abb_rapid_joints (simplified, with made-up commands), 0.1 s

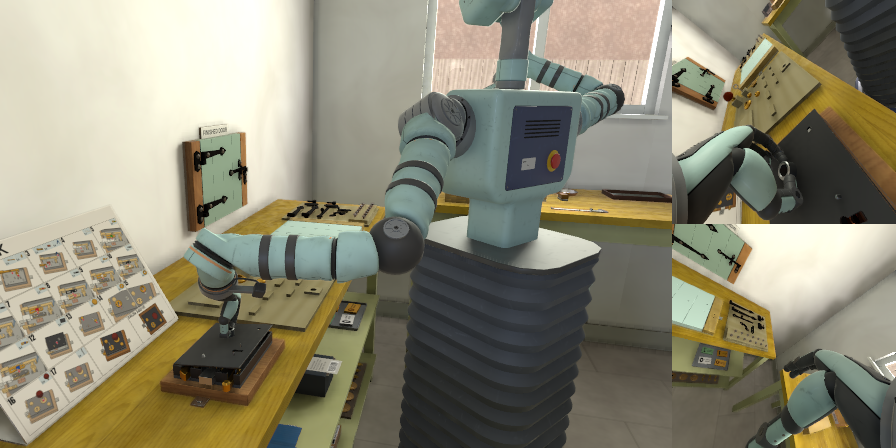R joints -13 98 42 114 122 -94 55, 365 -423 416, 0 0 -100, 100 0 0, 81, tips 13 -10 103, 18 89 104, 3 90 105. L joints -34 43 46 82 116 -99 -58, 112 629 43, -3 12 -99, -80 59 9, 8, tips 14 -24 91, 16 -51 92, 5 -38 52. Torso joints 390. Base. Camera -632 953 478, 77 -59 -27, -60 -80 2
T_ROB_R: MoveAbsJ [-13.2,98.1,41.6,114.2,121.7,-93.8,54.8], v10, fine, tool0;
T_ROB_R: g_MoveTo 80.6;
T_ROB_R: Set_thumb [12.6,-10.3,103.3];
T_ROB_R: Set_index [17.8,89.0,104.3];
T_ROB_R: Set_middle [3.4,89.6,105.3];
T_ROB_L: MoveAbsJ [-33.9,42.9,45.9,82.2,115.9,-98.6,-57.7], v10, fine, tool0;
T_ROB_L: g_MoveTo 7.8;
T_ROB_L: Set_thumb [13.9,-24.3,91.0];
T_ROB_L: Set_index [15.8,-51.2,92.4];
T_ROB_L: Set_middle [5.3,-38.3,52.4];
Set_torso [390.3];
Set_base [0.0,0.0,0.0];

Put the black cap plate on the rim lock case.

T_ROB_R: MoveAbsJ [-13.2,98.0,41.6,114.2,121.7,-93.9,54.8], v10, fine, tool0;
T_ROB_L: MoveAbsJ [-33.6,42.8,45.6,82.0,115.4,-98.3,-57.8], v30, fine, tool0;
T_ROB_L: g_MoveTo 0.0;
T_ROB_L: Set_thumb [14.2,-33.5,85.7];
T_ROB_L: Set_index [16.9,-41.8,87.8];
T_ROB_L: Set_middle [5.3,-38.3,52.3];
Set_base [0.1,-0.1,0.0];
